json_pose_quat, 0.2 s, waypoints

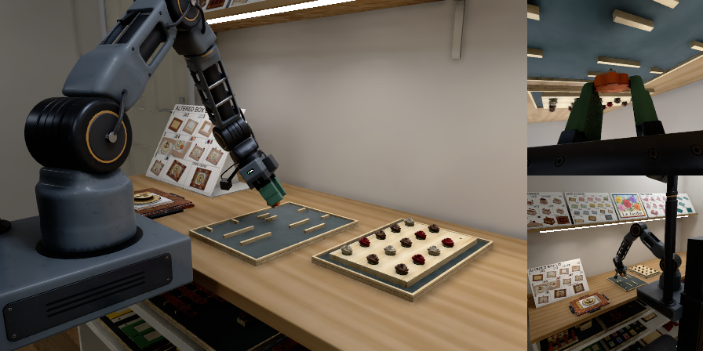R 533 62 880, 32 -48 -82, 83 56 0, 31. Base. Camera -180 -663 1165, 66 71 -22, 73 -68 -1
{"arm": {"position": [0.533, 0.062, 0.880], "rotation": [0.267, 0.448, 0.842, -0.141], "gripper": 0.031}, "base": [0.000, 0.000, 0.000]}

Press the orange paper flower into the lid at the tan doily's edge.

{"arm": {"position": [0.509, 0.111, 0.879], "rotation": [0.263, 0.473, 0.827, -0.149], "gripper": 0.028}}
